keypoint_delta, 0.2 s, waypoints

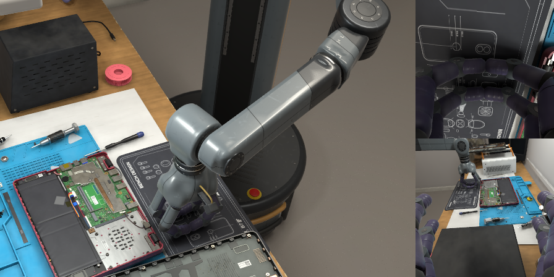R -329 778 1187, 50 29 -81, -86 9 -50, 151, tips 22 -87 176, 22 87 176, -22 87 176, -22 -87 176. L 40 1032 799, 0 100 0, -86 0 -51, 0, tips 22 8 156, 22 -7 156, -22 -8 156, -22 7 156. Camera 1039, 6 70 71, 100 -9 0

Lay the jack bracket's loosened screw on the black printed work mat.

R500500500 L500503500t500497499i500505497m500505497r500496497
